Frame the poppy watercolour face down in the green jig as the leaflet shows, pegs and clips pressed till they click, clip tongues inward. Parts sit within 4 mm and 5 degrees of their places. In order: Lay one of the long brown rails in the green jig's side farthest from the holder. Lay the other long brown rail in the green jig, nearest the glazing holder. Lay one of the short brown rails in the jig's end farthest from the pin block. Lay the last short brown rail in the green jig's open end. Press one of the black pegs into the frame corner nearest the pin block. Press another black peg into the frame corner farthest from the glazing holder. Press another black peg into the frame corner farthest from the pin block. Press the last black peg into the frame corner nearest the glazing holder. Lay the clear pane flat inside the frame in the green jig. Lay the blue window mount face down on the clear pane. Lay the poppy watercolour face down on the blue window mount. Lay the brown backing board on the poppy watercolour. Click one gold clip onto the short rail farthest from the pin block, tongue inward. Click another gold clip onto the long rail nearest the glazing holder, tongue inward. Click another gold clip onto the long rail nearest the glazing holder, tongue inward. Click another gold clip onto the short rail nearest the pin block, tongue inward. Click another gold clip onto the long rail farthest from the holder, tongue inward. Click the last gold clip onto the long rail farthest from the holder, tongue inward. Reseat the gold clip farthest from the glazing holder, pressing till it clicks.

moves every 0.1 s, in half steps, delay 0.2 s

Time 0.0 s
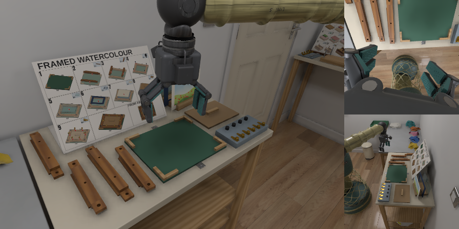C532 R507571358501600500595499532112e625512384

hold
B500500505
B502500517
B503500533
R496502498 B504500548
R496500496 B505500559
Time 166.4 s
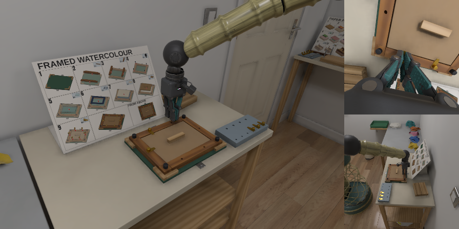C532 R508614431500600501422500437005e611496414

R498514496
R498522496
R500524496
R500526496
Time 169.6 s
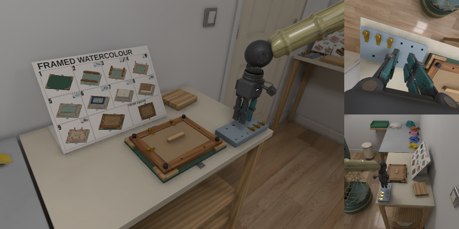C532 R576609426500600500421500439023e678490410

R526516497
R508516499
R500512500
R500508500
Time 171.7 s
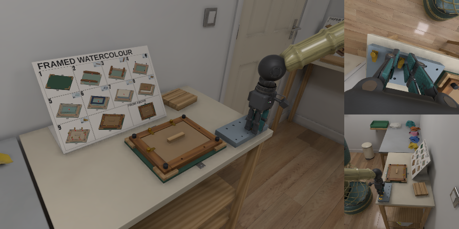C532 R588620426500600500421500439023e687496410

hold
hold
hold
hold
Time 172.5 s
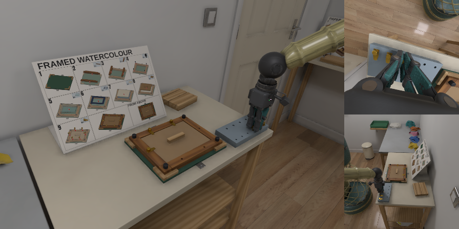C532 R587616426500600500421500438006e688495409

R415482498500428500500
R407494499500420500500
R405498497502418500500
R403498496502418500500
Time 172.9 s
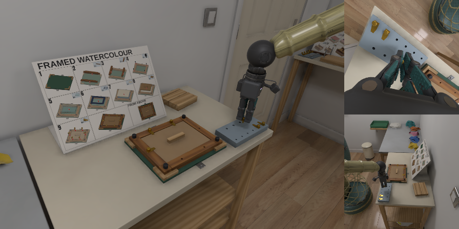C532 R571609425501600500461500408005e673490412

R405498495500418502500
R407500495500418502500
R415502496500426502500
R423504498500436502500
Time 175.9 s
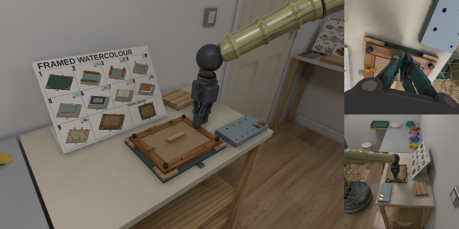C532 R535615423501600500562500422005e639496418

R500518500
R500522498
R500522498
R500522498
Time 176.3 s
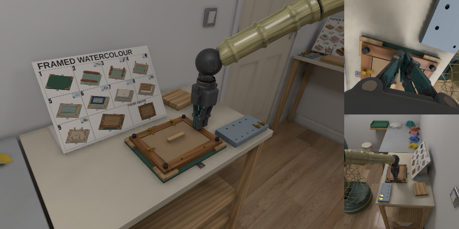C532 R535618423501600500562500422005e638498419

R500524498
hold
hold
R500510498
R500500498498498498517
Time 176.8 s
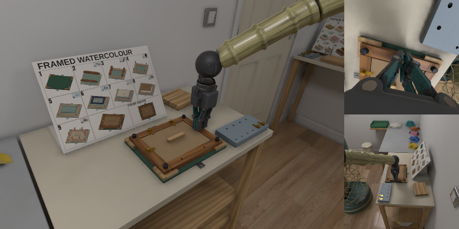C532 R535619423501600501562500422005e637498419

R500496498
R500496498500500500500
R502496500
R502496500
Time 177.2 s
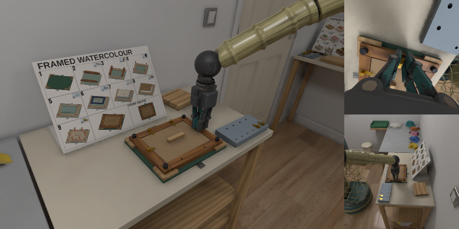C532 R535619423502600500563499422022e637498419

R500480500
R504462500
R534458503
R569466505
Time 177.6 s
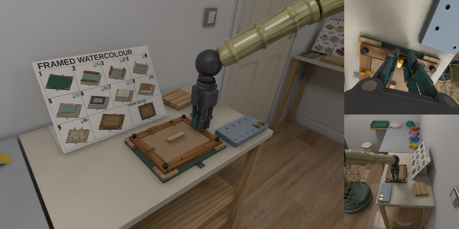C532 R535617423501600500563499422023e638497419

R592480511
R602494512500502500500
R606500512
R603498510
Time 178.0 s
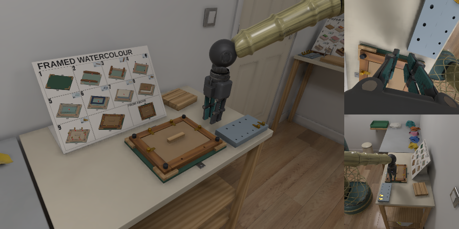C532 R548610425501600501563500422023e653494417

R606498512
R606500512e614532475
R598502510
R587504509500502498500
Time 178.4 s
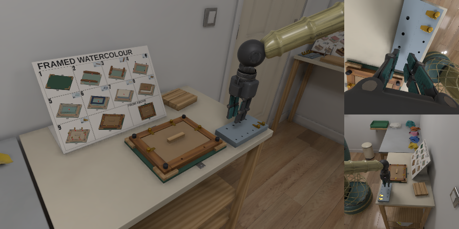C532 R574609428500600501562500422023e684500412

R569506509
R551510505
R528516503
R510518503
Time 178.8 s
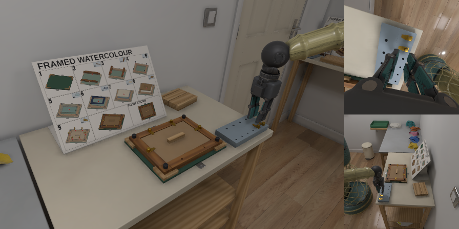C532 R592611430500600501561500421023e701507407

R502514502
R500508498
R500504498
hold
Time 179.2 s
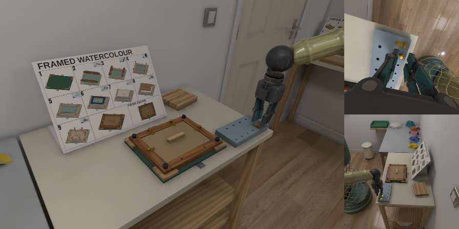C532 R594614431501600501561500421023e702508407

R498500498
hold
hold
hold
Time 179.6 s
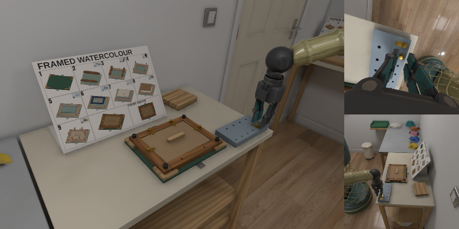C532 R594614430501600501561500421023e701508407

hold
hold
hold
R500498500
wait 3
R500512502
R500524504498500500500
R500524504
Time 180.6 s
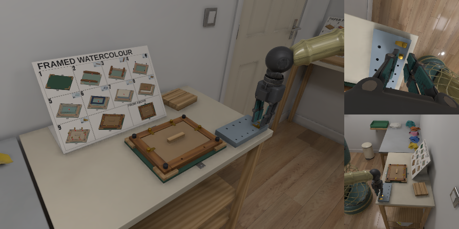C532 R594615431501600501561500421023e701508407

R500516502
R500510498
R500506498
R498502498
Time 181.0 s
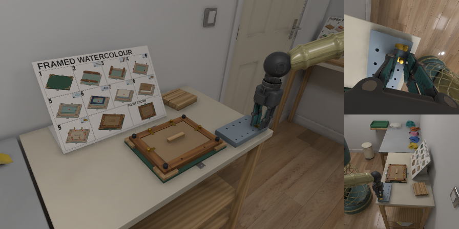C532 R595619432501600499561499421023e700509408

hold
hold
R498500498500500500483
hold
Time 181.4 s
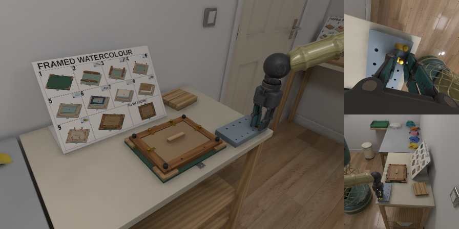C532 R594620431501600500561499421023e699509408

R500498500
hold
hold
R502500500
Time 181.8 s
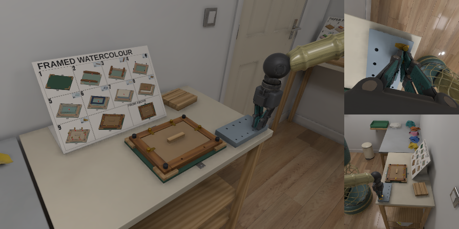C532 R594620431501600499561499421006e699509408

hold
hold
R500470500
R496444496
R470444479
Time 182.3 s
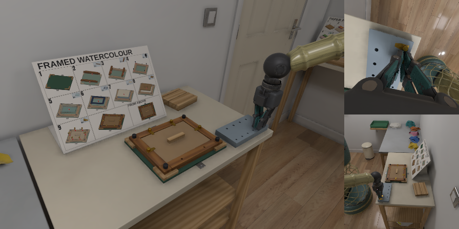C532 R595620431501600499561499421006e699509408

R440462462
R419480450500498500500
R414494444
R414498442500500500500e408472527
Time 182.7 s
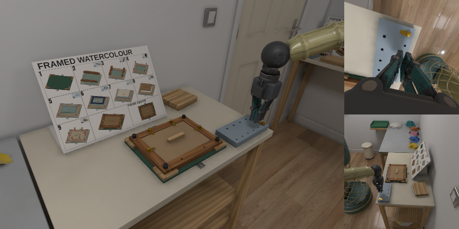C532 R583609424501600500562499421006e692501410

R412498442
R410500443
R408500441
R408498441
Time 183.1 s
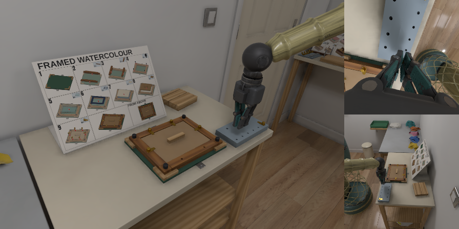C532 R565609412502600500562499421006e670494415

R408498443
R410500443
R412500442
R412498442
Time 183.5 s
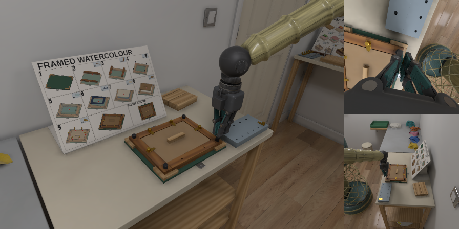C532 R545609399502600500562499421006e646490416

R412498444
R421502450
R431504455
R444508465
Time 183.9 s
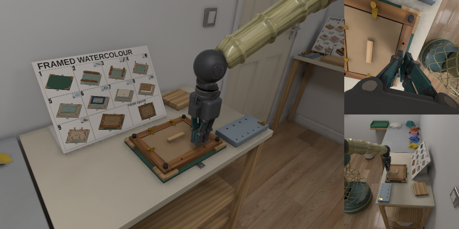C532 R528609388502600500562499421006e629488415

R457512474
R477514486
R491516493
R500514498
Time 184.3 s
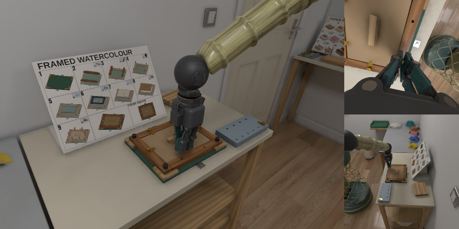C532 R517611381501600500562499421006e614489412

R500510500
R500504500
hold
R502498502
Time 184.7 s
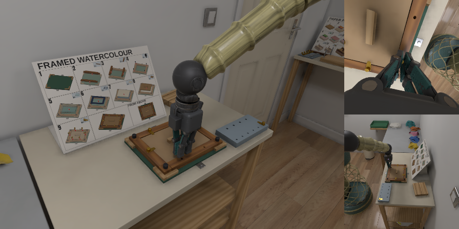C532 R517614380501600500562500421006e612490413

hold
hold
R500500498
hold
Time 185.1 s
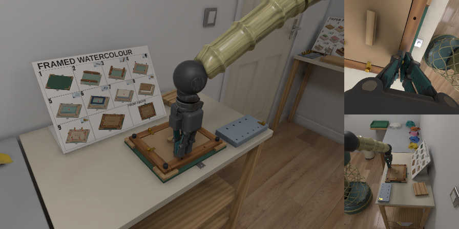C532 R517614381501600500562500421006e612490413

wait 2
R500506496500498500500
R499514494
R502520496
R500524498
R500526498
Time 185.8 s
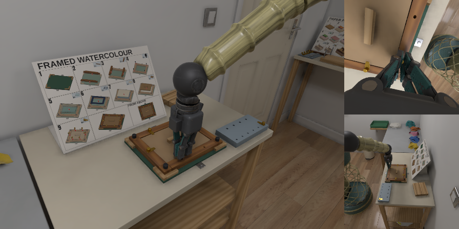C532 R517616380501600500562500422006e611491413

R500526498
R500522498
R500522498
R500522498
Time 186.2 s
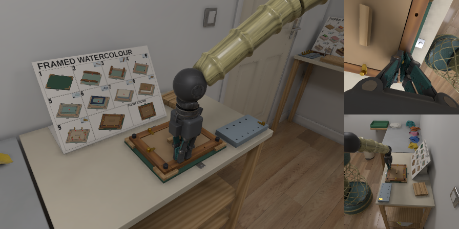C532 R517619380500600501562500422005e610493413

hold
R500520498
R500510498
R500500498498500500517
R500498498
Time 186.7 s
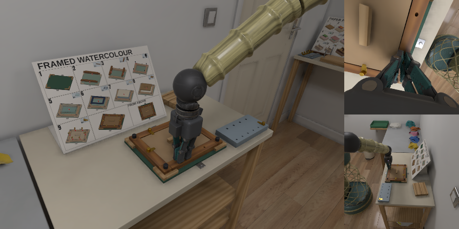C532 R517619380501600501562500422005e610493413

R500498498
hold
R500496500
R500478500
